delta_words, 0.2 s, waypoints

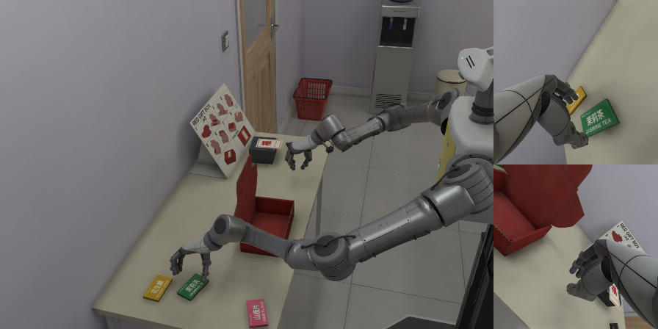R 158 1077 1606, -6 98 18, -99 -7 8, 20, tips 16 32 134, 25 69 136, 6 69 135, -11 69 131. L -234 1145 1106, -20 94 -27, 91 8 -41, 75, tips 11 -5 134, 25 -97 135, 7 -97 135, -11 -97 132. Base. Camera 2064, -3 55 83, 100 5 0

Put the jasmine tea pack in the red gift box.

R right 0 tipaway 0 open 1t500500500i500501500m500501501r500500500 L down 21 away 1 close 1t500500500i500500500m500500500r500500500 B500499500
